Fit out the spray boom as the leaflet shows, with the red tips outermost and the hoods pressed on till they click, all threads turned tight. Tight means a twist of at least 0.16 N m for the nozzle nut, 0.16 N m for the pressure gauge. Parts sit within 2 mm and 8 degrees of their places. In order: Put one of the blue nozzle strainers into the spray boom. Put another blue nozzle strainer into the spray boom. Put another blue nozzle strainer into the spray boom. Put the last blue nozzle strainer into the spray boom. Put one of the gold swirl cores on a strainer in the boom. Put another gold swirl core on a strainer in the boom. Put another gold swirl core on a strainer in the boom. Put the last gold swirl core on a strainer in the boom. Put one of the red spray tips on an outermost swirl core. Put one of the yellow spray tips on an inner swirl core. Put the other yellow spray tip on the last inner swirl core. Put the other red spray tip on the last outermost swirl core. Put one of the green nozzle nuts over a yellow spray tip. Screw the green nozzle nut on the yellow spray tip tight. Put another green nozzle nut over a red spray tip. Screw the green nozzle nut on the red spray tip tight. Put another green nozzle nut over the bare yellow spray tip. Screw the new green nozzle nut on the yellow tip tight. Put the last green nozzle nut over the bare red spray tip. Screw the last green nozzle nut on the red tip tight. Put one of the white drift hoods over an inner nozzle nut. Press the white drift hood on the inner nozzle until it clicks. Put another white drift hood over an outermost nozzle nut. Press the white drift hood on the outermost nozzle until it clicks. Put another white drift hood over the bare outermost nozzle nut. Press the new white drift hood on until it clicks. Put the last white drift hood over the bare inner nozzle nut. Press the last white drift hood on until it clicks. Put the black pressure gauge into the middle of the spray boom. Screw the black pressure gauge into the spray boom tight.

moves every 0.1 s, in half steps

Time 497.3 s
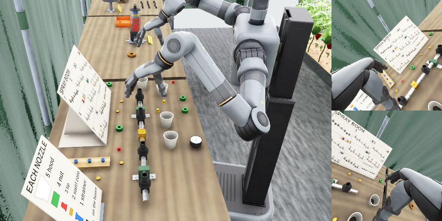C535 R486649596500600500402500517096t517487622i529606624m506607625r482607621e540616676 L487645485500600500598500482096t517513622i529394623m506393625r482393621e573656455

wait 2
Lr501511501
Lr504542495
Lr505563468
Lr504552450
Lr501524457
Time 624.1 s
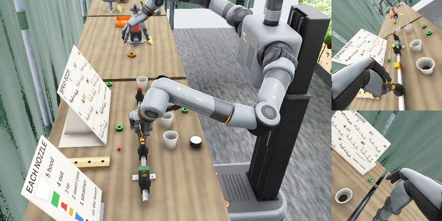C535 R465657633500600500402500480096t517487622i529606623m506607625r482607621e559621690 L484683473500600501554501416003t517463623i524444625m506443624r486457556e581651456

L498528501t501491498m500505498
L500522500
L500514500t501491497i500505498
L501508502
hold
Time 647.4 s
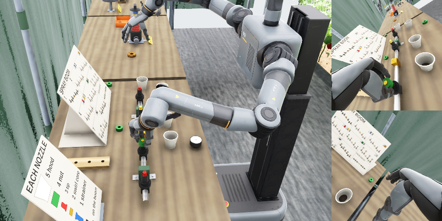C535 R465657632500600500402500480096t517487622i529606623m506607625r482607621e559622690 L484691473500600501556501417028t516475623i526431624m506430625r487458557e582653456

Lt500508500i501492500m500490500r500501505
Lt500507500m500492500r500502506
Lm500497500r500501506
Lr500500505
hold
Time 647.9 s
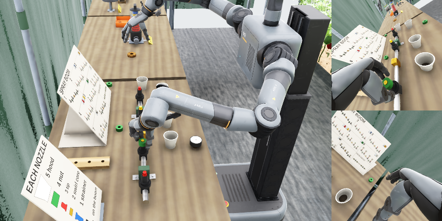C535 R465657632500600500402500480096t517487622i529606623m506607625r482607621e559622690 L484691473500600501556500417043t516482623i526423624m506423625r487460565e582653456

L499498503
L492492507
L485486511501502502500t501501500
L474488511
L467496507500498500500
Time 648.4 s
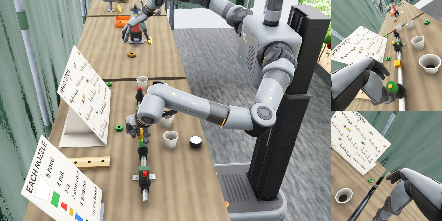C535 R465657632500600500402500480096t517487622i529606623m506607625r482607621e559622690 L479689474500600501555501417047t517486623i526423624m506423625r487459566e578653457

L466500512
L472502522500498500500t500496500
L483500531500496500500t500494500
L497500535t502492500
L512502534501496502500t505490501
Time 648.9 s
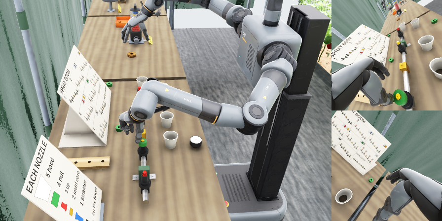C535 R464657632500600500402500480096t517487622i529606623m506607625r482607621e559622690 L474688480499600500557501418047t510486623i526423624m506423625r487459566e573653460

L525504525500496500500t507491501
L536504513501496497500t511494501
L539506495502494499500t510501501
R501498496 L528504478t505504500e534492482
L518504466500496500500t502507501
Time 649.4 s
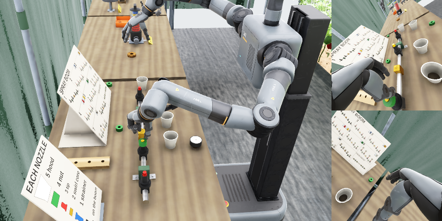C535 R465657633500600500402500480096t517487622i529606623m506607625r482607621e559622690 L482688481499600501560501420036t523475623i526423624m506423625r487459566e581654456

L502502463500496500500t498509501
L488502466500496500500t495509501
L475502475500496500500t494508500
R498500501 L466504488t494504500
R499500503 L465504503500498500500t493501499
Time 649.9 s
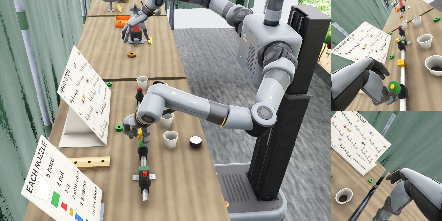C535 R465657632500600500402500480096t517487622i529606623m506607625r482607621e559621690 L477689474500600501563501422050t519489624i526423624m506423625r487459566e579653457

L470500517500498500500t494497499
L482500529500496500500t496495499
L494498534t499492500
L509500533501498502500t503491500
L520502529500496500500t507491500
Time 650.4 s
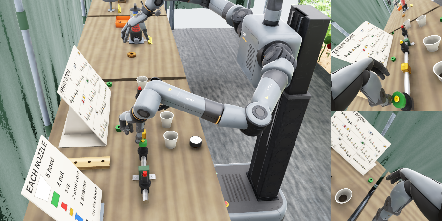C535 R464657632500600500402500480096t517487622i529606623m506607625r482607621e559621690 L475688480499600500564501424046t505485622i526423624m506423625r487459566e576653459

L531504517t510493501
L538504506502496499500t516496502
R504498501 L538504487502494499500t514503502
L528504471502494499500t509507502
R497498492 L512506473t504509501
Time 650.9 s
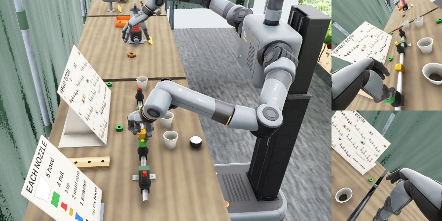C535 R465657633500600500402500480096t517487622i529606623m506607625r482607621e559621690 L482688479499600501567501426038t523477623i526423624m506423625r487459566e583653455

Lt500509501
R498502501 Lt497507500
L499498504t496505500
R504500505 L499498503t495503500
L494500487500498500500t495501500
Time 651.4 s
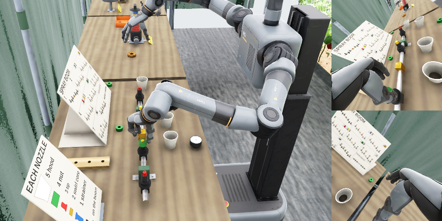C535 R465657633500600500402500480096t517487622i529606623m506607625r482607621e559621690 L482689478500600501567501426047t521487624i526423624m506423625r487459566e584653455

L489500474t495500500
L480500477500498500500t495498500
L471500489500496500500t496497500
L469502502t498496500
L471500514500498500500t499495500
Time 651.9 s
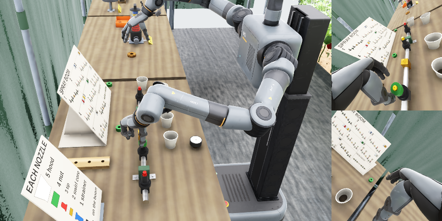C535 R465657632500600500402500480096t517487622i529606623m506607625r482607621e559621690 L475689475500600501569501428048t514488624i526423624m506423625r487459566e578653457

L481500525500496500500
L494500532t502494499
L507500533501498502500t505493500
L521500531500496500500t507494500
L532502521t510497501
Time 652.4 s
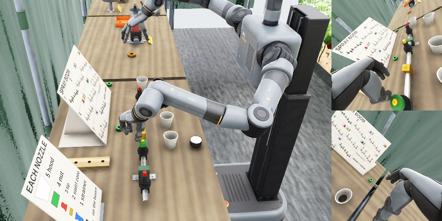C535 R464657633500600500402500480096t517487622i529606623m506607625r482607621e559621690 L475689482500600501571501429037t512476622i526423624m506423625r487459566e578654458

L537502504500496500500t511503501
R503496497 L535500484500494500500t506506501
L526504470t504508501
L509506463502496499500t500510501
L496506463500496500500t497511501e503490495
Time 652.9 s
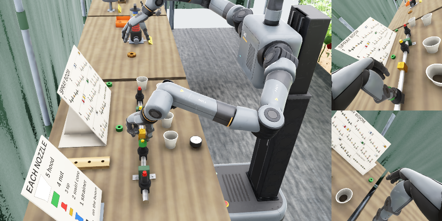C535 R465656632500600500402500480096t517487622i529606623m506607625r482607621e559621690 L481689477500600501574501432041t525480623i526423624m506423625r487459566e585654455

L483504468500496500500t495510501
L472504480500496500500t494506500
R499500503 L466504501t494502500
L469500515500498500500t495499500
L479498524t496495500
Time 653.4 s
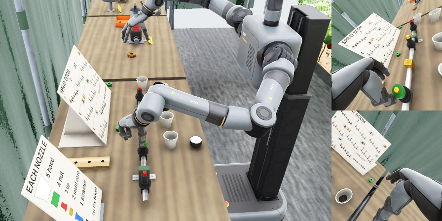C535 R464657632500600500402500480096t517487622i529606623m506607625r482607621e559621690 L474689475500600501576501435053t514492624i526423624m506423625r487459566e579653457

L491498530498496501500t499493500
L505502532t502490500
L517504530502496499500t506490500
L529504524502496499500t510491500
R503500501 L537504515502496499500t513492501
